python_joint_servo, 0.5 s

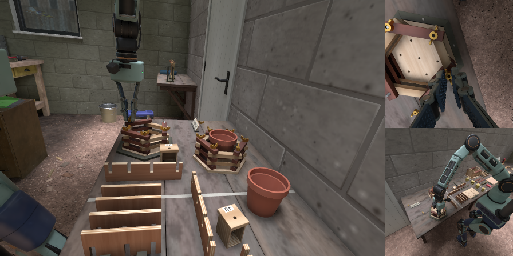R joints -25 58 45 107 -61 43 -160, 267 409 102, 0 0 -100, -100 7 0, 11. Torso joints 364. Base. Camera 379 -252 334, 16 91 -38, 99 -14 8
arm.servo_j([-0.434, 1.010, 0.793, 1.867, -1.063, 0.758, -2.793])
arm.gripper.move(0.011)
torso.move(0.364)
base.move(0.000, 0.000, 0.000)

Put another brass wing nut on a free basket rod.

arm.servo_j([-0.488, 0.980, 0.718, 1.864, -0.999, 0.704, -2.432])
arm.gripper.move(0.006)
